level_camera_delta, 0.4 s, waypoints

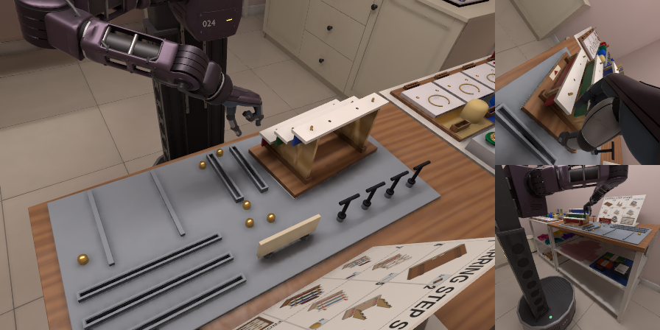R 37 468 573, 26 95 -14, 82 -14 56, 24, tips 13 14 105, 13 65 105, 5 37 63, -8 34 56, -18 33 50. Base. Camera 1399, 5 72 69, 100 -8 0

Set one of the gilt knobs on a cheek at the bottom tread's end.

R449529492487444494499t500500500i500500500m500500500r500500500l501500500 B500500500
